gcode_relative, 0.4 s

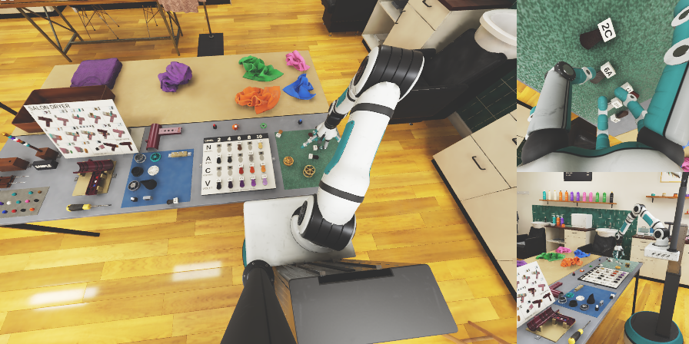R 542 -230 866, 0 0 -100, 100 -6 0, 43, tips 0 -31 147, 111 -36 130, 16 23 147, -17 23 146, -112 -36 130. Base. Camera 3 179 1688, 42 -4 -90, -10 -100 0

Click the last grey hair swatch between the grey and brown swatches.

G91 G1 X1.5 Y5.7 Z-32.2 A0.0 B0.1 C0.5 S43.1
